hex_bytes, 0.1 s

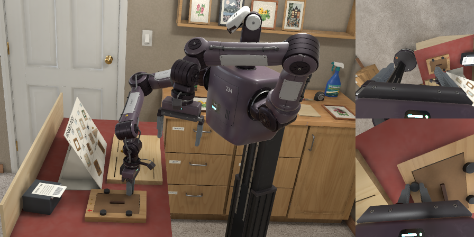R -114 981 1401, 0 100 0, -21 0 -98, 25. L 52 550 1082, 0 100 0, -96 0 29, 110. Base. Camera 1020, 4 41 91, 100 -9 0

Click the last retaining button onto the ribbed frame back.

8027FE816800800800FFF7FC7FD7FE800800800000800800800
